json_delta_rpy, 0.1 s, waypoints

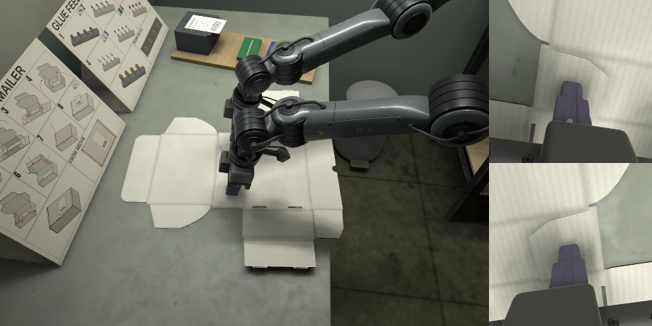R 691 -77 23, 21 -1 -98, -5 -100 0, 0. L 702 90 23, 22 -1 -98, -4 -100 0, 0. Base. Camera 689 629 791, -2 -63 -78, -100 3 0

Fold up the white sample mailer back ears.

{"right": {"position": {"x": -1.5, "y": -0.1, "z": -1.0}, "rotation": {"roll": -0.1, "pitch": -0.1, "yaw": 0.0}}, "left": {"position": {"x": -4.7, "y": 0.2, "z": -6.5}, "rotation": {"roll": 0.2, "pitch": 0.4, "yaw": -0.2}}, "base": {"forward": -0.1, "left": 0.0, "turn_left": 0.0}}
